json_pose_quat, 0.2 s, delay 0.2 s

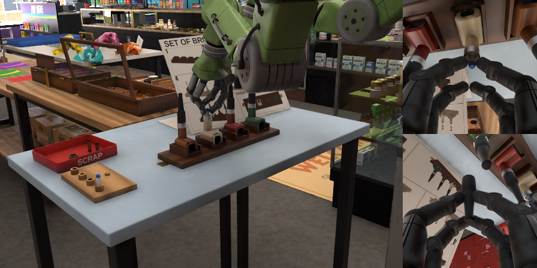R 542 -143 184, 25 24 -94, -70 71 0, 7, tips 18 -12 146, 18 11 146, -18 5 145, -18 -6 146. L 504 -3 118, 36 -7 -93, 21 98 0, 9, tips 18 15 146, 18 -10 147, -18 -9 145, -18 8 146. Base. Camera -317 713 401, 72 -61 -32, -66 -75 -3
{"right": {"position": [0.542, -0.143, 0.184], "rotation": [0.162, -0.375, 0.910, 0.066], "gripper": 0.007, "thumb": [0.018, -0.012, 0.146], "index": [0.018, 0.011, 0.146], "middle": [-0.018, 0.005, 0.145], "ring": [-0.018, -0.006, 0.146]}, "left": {"position": [0.504, -0.003, 0.118], "rotation": [0.184, 0.103, 0.977, -0.018], "gripper": 0.009, "thumb": [0.018, 0.015, 0.146], "index": [0.018, -0.010, 0.147], "middle": [-0.018, -0.009, 0.145], "ring": [-0.018, 0.008, 0.146]}, "base": [0.000, 0.000, 0.000]}

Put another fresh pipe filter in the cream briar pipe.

{"right": {"position": [0.542, -0.084, 0.185], "gripper": 0.000, "thumb": [0.019, 0.003, 0.138], "index": [0.019, -0.013, 0.134], "middle": [-0.018, -0.017, 0.133], "ring": [-0.018, 0.016, 0.134]}, "left": {"position": [0.466, 0.015, 0.135], "rotation": [0.228, 0.098, 0.968, -0.023], "gripper": 0.019, "thumb": [0.018, 0.017, 0.146], "index": [0.018, -0.017, 0.147], "middle": [-0.018, -0.017, 0.146], "ring": [-0.018, 0.016, 0.146]}}
